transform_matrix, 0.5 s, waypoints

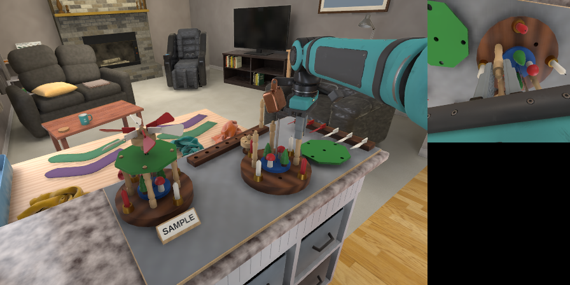R 471 -369 1015, 0 0 -100, -18 98 0, 17. Camera 177 256 1350, 64 -60 -48, -70 -71 -5
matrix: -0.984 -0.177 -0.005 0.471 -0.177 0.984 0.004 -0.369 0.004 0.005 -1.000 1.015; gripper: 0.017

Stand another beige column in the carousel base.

matrix: -0.984 -0.177 0.002 0.471 -0.177 0.984 0.006 -0.369 -0.003 0.005 -1.000 1.010; gripper: 0.030
